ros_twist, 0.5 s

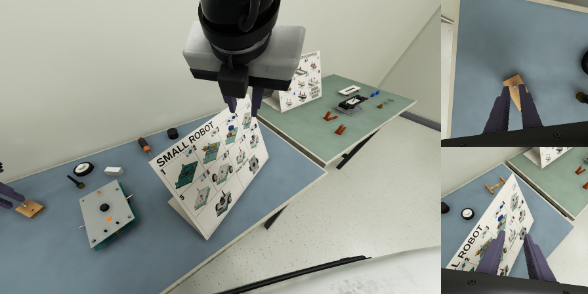R 416 -123 1202, 49 -29 -82, -51 -86 0, 36. L 490 605 903, 0 0 -100, 62 -78 0, 18. Base. Camera 149 -16 1370, 68 -14 -72, -20 -98 0

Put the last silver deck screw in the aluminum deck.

right_twist: {linear: {x: 0.000, y: 0.000, z: 0.000}, angular: {x: 0.00, y: 0.00, z: 0.00}}
right_gripper: {position: 0.036}
left_twist: {linear: {x: -0.001, y: 0.001, z: -0.044}, angular: {x: 0.00, y: 0.00, z: 0.00}}
left_gripper: {position: 0.027}
cmd_vel: {linear: {x: 0.000, y: 0.000}, angular: {z: 0.000}}
